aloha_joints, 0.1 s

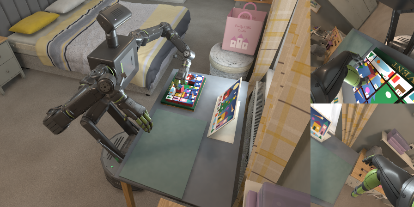R joints 99 94 -59 120 -87 91 -153, 351 -409 1177, 0 0 -100, 100 0 0, 96, tips 15 -12 123, 21 106 124, 4 106 125, -13 107 122, -28 104 102. L joints 63 74 -82 111 116 -60 -81, 344 249 878, 5 -6 -100, 22 97 -4, 41, tips 15 -19 124, 24 -74 125, 6 -74 125, -10 -42 56, -22 -42 51. Torso joints 434. Base. Camera 692 -1000 1909, -29 67 -68, 93 36 -4
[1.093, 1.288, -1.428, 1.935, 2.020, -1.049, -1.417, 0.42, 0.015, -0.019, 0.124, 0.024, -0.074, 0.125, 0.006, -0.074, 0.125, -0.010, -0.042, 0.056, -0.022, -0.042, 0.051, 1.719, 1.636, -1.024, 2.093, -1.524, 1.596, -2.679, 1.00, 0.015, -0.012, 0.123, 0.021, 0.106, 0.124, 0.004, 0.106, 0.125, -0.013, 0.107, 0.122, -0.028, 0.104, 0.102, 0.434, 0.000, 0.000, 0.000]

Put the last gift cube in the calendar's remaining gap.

[1.058, 1.353, -1.385, 1.767, 2.139, -1.100, -1.580, 0.27, 0.016, -0.033, 0.121, 0.023, -0.066, 0.123, 0.006, -0.068, 0.123, -0.010, -0.043, 0.056, -0.021, -0.041, 0.052, 1.719, 1.636, -1.024, 2.093, -1.525, 1.596, -2.678, 1.00, 0.015, -0.012, 0.123, 0.021, 0.106, 0.124, 0.004, 0.106, 0.125, -0.013, 0.107, 0.122, -0.028, 0.104, 0.102, 0.434, 0.000, 0.000, 0.000]
